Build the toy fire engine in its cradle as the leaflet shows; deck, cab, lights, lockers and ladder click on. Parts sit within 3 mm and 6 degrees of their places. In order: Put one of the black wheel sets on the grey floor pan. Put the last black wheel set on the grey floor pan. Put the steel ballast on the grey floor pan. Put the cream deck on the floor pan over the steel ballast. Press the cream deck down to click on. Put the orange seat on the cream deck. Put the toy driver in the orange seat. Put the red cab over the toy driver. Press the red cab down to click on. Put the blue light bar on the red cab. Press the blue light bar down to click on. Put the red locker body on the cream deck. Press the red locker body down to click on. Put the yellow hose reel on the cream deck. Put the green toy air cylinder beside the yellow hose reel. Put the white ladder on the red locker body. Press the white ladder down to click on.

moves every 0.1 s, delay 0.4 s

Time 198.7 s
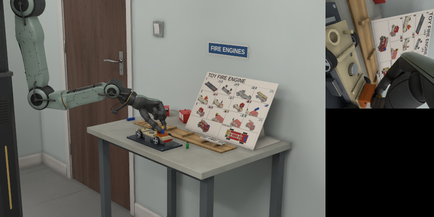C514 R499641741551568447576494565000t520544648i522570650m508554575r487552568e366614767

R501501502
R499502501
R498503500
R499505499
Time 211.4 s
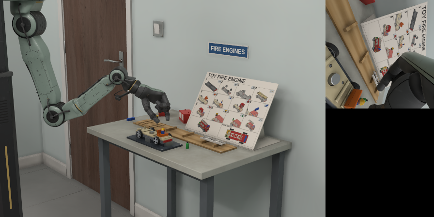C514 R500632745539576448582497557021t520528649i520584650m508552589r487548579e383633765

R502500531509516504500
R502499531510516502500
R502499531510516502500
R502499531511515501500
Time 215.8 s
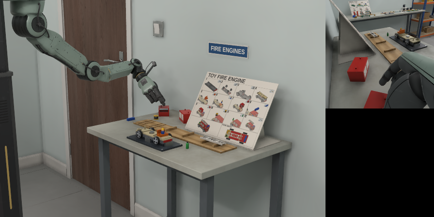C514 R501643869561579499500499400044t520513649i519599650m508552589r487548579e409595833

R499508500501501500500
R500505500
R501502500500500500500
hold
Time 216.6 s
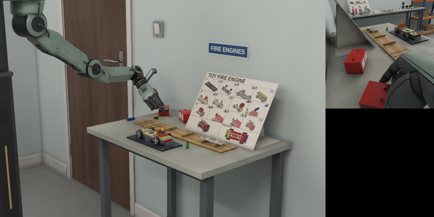C514 R501652869562579499499500400044t520513649i519599650m508552589r487548579e410592835

Rt500505500i500495500
Rt500504500i500495500
Rt500504500i500495500
Ri500495500
Rt500501500i500497500
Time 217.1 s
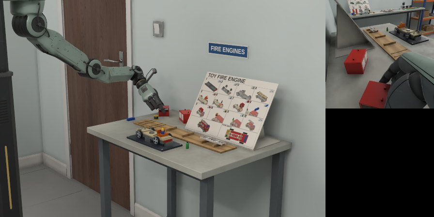C514 R501652869562579499499500400036t520518649i519595650m508552589r487548579e410592835

Rt501509499i501490499m500500498r500500498
Rt501517497i502483497m500500496r500500496
Rt502521496i503480496
R500499500t501520496m500500496r500500496
R500497500t501522496i502479496m500500496r500500497
R500493500t501521496i502479496m500500496r500500497
R499490500m500500496r500501497
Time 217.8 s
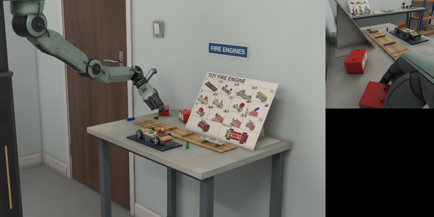C514 R501652869562579499499500400031t520521649i520590650m508552586r487548576e410592835

R500486500
R500483499m500500496r500501497
R500488499
Rm500501497r500501497
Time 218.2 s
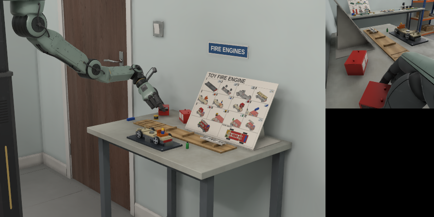C514 R501650869562579499499500400030t519522649i519590650m508552582r487548573e410593835

R500499500
hold
Rm500501499r500502499
R500496500
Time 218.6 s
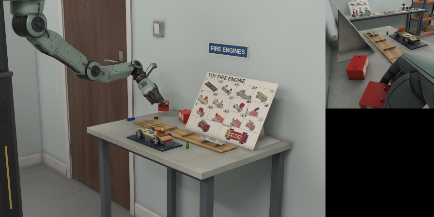C514 R501645869561579499499500400030t519522649i519590650m508552577r487550569e409595833

R500488500e500491500
R500480500e500482500
R500476500e500478500
R499476500e500480500
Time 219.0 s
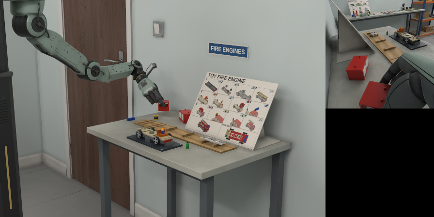C514 R501644869561579499499500400031t519522649i519590650m508554576r487551567e409595833

R500478500e500481500
R500484500e500481500
Re500485500
hold
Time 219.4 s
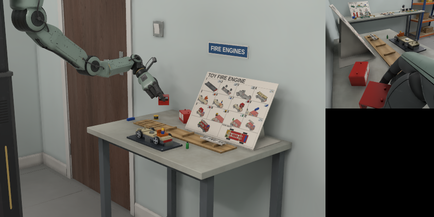C514 R501635869562579499499500400031t519522649i519590650m508554576r487552567e409589833

hold
hold
hold
R500496494500497500500
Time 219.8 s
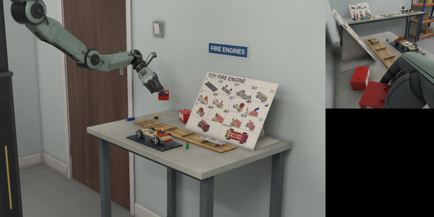C514 R501630869561579499499500400031t519522649i519590650m508554576r487552567e409581834

R500493487500494500500
R500493481500492500500
R500494478500490500500
R500496477500489499500
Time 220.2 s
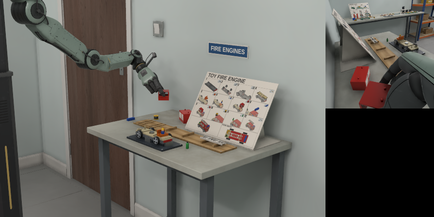C514 R501630869561579500500500400031t519522649i519590650m508554576r487552567e409581834

R501497473500488499500
R501497470500486500500
R501497466500485499500
R500497464500483499500
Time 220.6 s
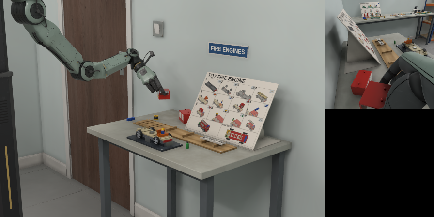C514 R501627861561579508513500401031t519522649i519590650m508554576r487552567e404593823

R500498462500482499500
R501498461500482499500
R501498462500482499500
R501498462500482499500
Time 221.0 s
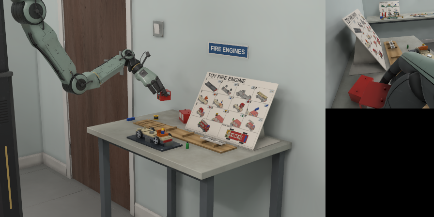C514 R501626848558579521535500406031t519522649i519590650m508554576r487552567e396606808

R501499462499483500500
R502499462499483500500
R502499462500482499500
R501500462500482499500
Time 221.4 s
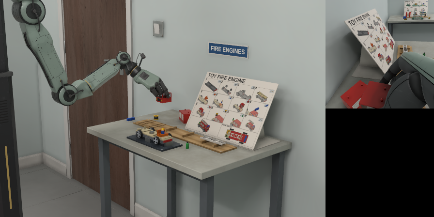C514 R501625832550579537560500420031t519522649i519590650m508554576r487552567e387615790

R501500462500482500500
R502499463500482500500
R502500463500482500500
R502500463500482500500
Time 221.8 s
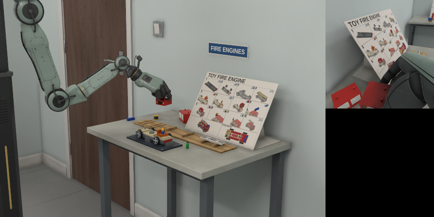C514 R501625815538579549579500439031t519522649i519590650m508554576r487552567e380619778

R502501464500482500500
R502500464500482499500
R502501463500482500500
R503500463500482500500
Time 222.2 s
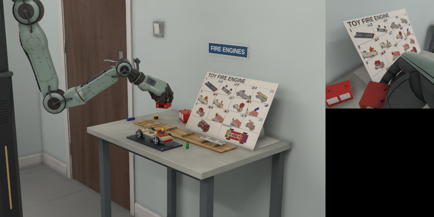C514 R501625799523579557593500463031t519522649i519590650m508554576r487552567e380619771

R503500464500482500500
R502501464500482500500
R502502464500482500500
R502502464500482500500
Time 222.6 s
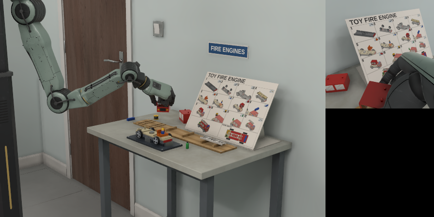C514 R502625783507578562599499489031t519522649i519590650m508554576r487552567e388617764

R502502464499482500500
R502502464499482500500
R503502466500483500500
R502503468500484500500
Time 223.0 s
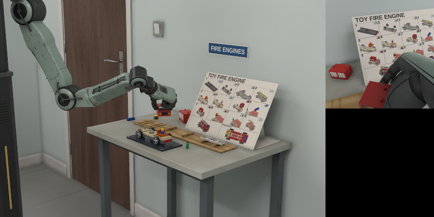C514 R502626767490578562599499517031t519522649i519590650m508554576r487552567e400611754

R502504470499485500500
R502504473499486500500
R501505477499488500500
R500506483499491500500
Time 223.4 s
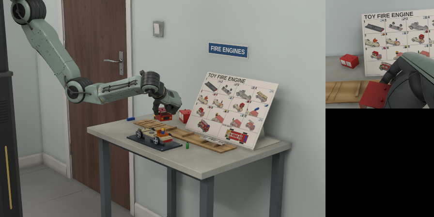C514 R502627752475578557591498542031t519522649i519590650m508554576r487552567e413601742

R500506489499494500500
R500503495
hold
hold
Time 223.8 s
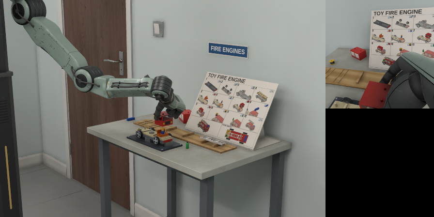C514 R502629740464578551580498560031t519522649i519590650m508554576r487552567e425587732

R500505500
R500511500
R500515500500500501500
R500517500
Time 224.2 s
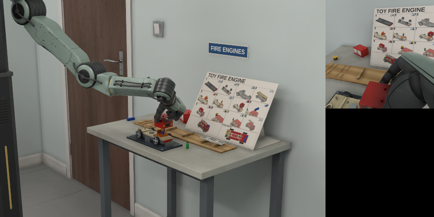C514 R502630738462578549578499563031t519522649i519590650m508554576r487552567e428582730

R500514500
R499510500
R500507500
R500505500
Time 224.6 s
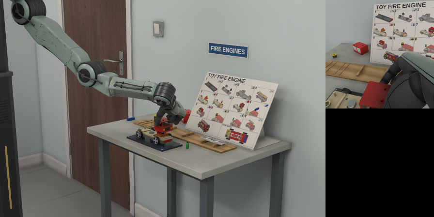C514 R502636738461578549578499563031t519522649i519590650m508554576r487552567e429581729

R500503500
R500503500
R500503500
R500503500500499500500
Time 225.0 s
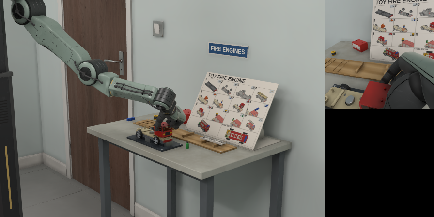C514 R502640738461578549578499563031t519522649i519590650m508554576r487552567e430580729

R500502500
R500501500
R500501500
Rt500521496
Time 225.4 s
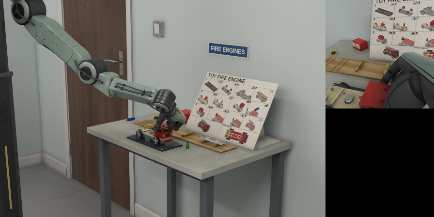C514 R502642738461578549578499563031t519522649i519590650m508554576r487552567e430579729

hold
hold
Rt500511499i502489499
Rt501500500i500499500
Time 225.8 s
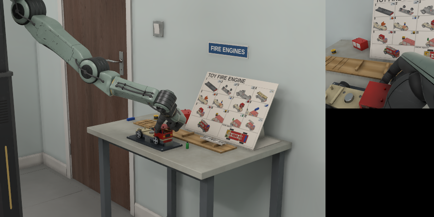C514 R502642738461578549577499563031t519522649i519590650m508554576r487552567e431577728

Rt500499500i500501500
hold
Rt500499500i500501500
hold
Rt500495500i500505500m500500501r500500501
Rt500493500i500507500m500499506r500498505
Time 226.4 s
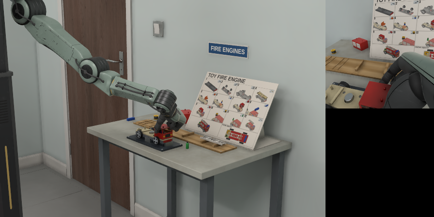C514 R502642738461578549577499563034t520520649i519592650m508554576r487552567e431577728

Rt500495500i500505500m500499507r500498506
Rm500500507r500499506
Rm500500507r500499507
Rm500499506r500499506
R500499500m500499505r500498505
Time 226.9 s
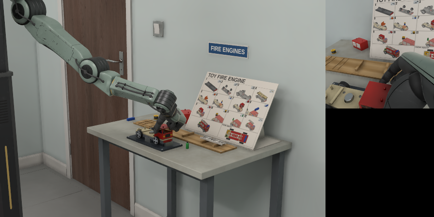C514 R502642738461578549577499563042t519514649i519598650m508553579r487551570e431577728

R500497500
R499493500
R499488499
R497484497
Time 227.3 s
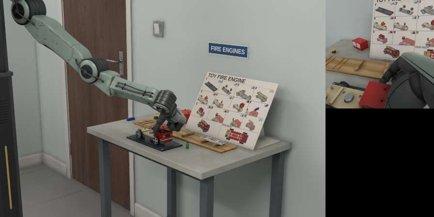C514 R502642738461578549577499563043t519513649i519599650m508553588r487549578e431577728

R493481495
R489482492
R486485488
R485493488
